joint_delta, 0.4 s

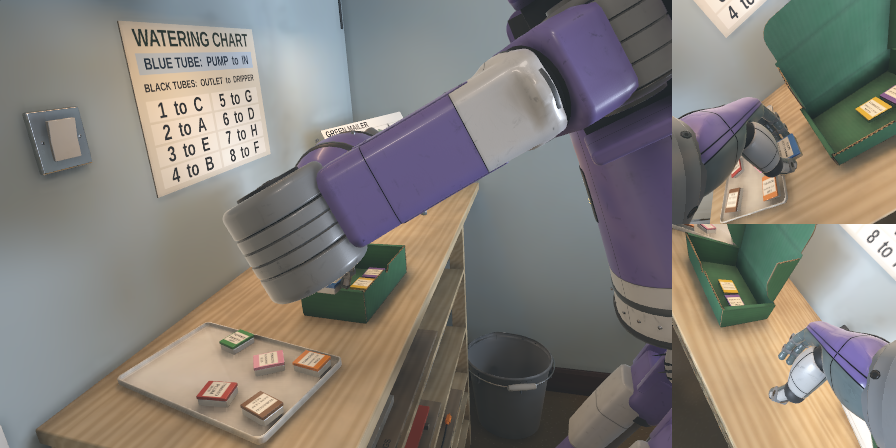R joints 1 67 14 112 76 -60 -18, 390 -377 905, -8 -4 -100, 86 50 -9, 46, tips 15 16 125, 24 77 125, 6 77 125, -10 41 66. L joints 85 38 -87 130 28 -90 86, 412 49 926, 0 -1 -100, -100 8 0, 30, tips 15 -23 124, 23 -68 125, 6 -69 125, -10 -43 56. Torso joints 468. Base. Camera 100 700 1241, 39 -87 -30, -92 -38 -11

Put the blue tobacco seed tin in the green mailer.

R500500500501500500501499t500500500i499500500m500501500r500500500 L484315485456480370576485t501487497i499507498m501506498r500500500 B500500500
